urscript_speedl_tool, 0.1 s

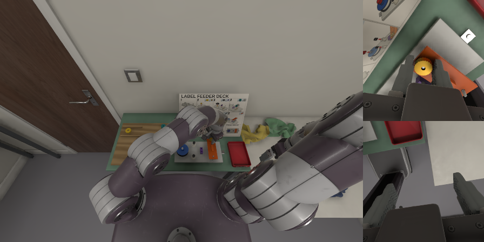R 404 583 202, 0 100 0, 100 0 0, 94. L 187 767 393, 1 100 0, 48 0 -88, 32. Base. Head 0 55. Camera 1694, 0 82 57, 100 0 0

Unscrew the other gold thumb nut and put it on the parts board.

speedl(in_tool([0.000, 0.000, 0.000, 0.00, 0.00, 0.00]), a=5) # right
rq_move(0) # right
speedl(in_tool([0.000, 0.000, 0.000, -0.02, -0.01, 2.16]), a=5) # left
rq_move(167) # left
set_base([0.000, 0.000, 0.00])
set_head([0.00, 0.00])
